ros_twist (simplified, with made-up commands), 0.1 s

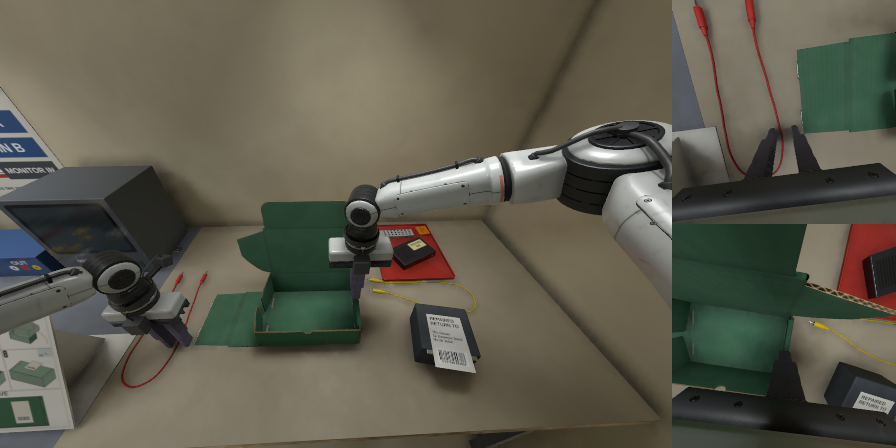R 470 -124 94, 0 0 -100, -15 -99 0, 0. L 469 316 14, 0 0 -100, -13 -99 0, 28. Base. Camera 152 -15 576, 77 -14 -62, -18 -98 0

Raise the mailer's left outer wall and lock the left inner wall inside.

right_twist: {linear: {x: 0.001, y: 0.002, z: -0.033}, angular: {x: 0.00, y: 0.00, z: 0.00}}
right_gripper: {position: 0.000}
left_twist: {linear: {x: 0.018, y: -0.015, z: 0.069}, angular: {x: 0.01, y: -0.02, z: -0.07}}
left_gripper: {position: 0.023}
cmd_vel: {linear: {x: 0.000, y: 0.000}, angular: {z: 0.00}}
